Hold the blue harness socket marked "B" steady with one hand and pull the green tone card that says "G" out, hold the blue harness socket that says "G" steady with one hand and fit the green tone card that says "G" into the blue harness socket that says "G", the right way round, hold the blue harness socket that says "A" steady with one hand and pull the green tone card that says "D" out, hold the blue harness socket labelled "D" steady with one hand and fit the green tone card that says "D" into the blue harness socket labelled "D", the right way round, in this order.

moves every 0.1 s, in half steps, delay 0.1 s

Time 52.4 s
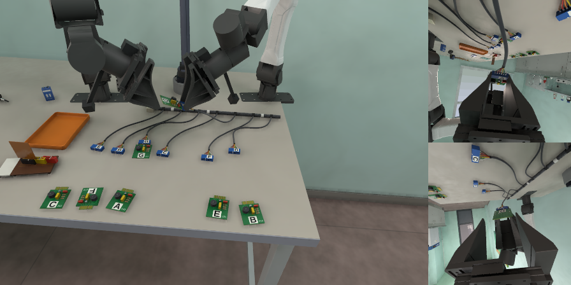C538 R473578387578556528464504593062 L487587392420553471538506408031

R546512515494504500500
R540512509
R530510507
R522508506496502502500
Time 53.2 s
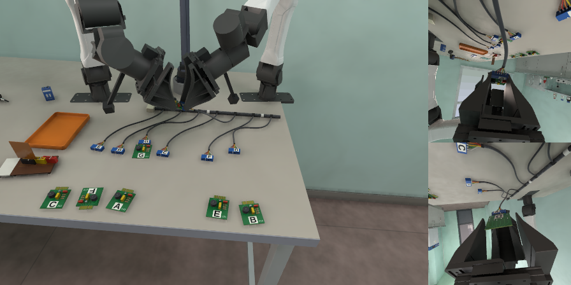C538 R481582391578556527464505593062 L487587392420553471538506408031

hold
R500498504496502500460
R500498504496500500460
R500498504496500500460
R500496504498500500490
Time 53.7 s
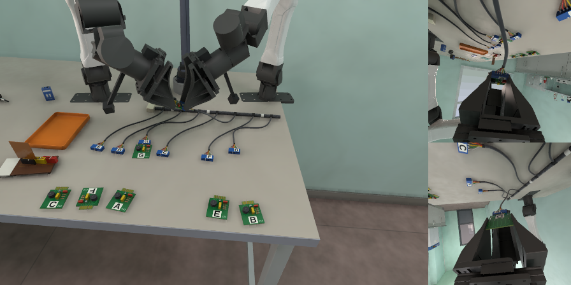C538 R481582391578556527464505593044 L487587393420553471537506407031

R500496504498500500490
R500496504498500502490
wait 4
R492496492496504504500 L516516510506498494500
R482496478494508506500 L530540521518494486500
R469494469490512508500 L547562535528492475500
R457492461488516512500 L563584551537488469500
R449492455484518514500 L579604566547486461500
R441490447482522518500 L594620580555484455500
R439488447 L596622582557484453500
R443488449 L592616578553486455500
R453490457484518514500 L573592561543488465500
R473488471486510508500 L541554535526494481500
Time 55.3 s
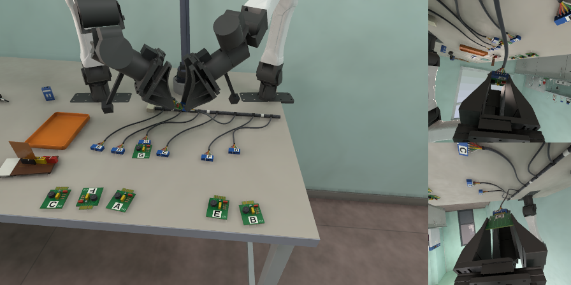C538 R478582389577559524467505594044 L490590394424559472540508409031

R498486496492500502500 L508510508506500498500
L496492492496500504500
hold
L496494492
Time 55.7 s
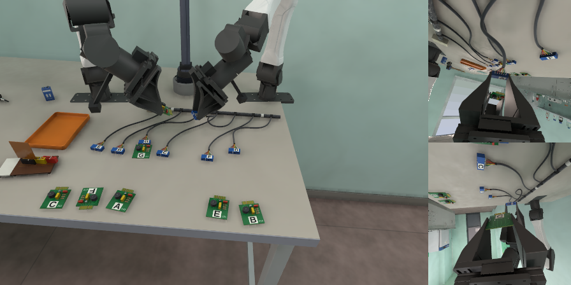C538 R475583386576562518472507596044 L495597399430568478543515411031

hold
R504484500
hold
hold
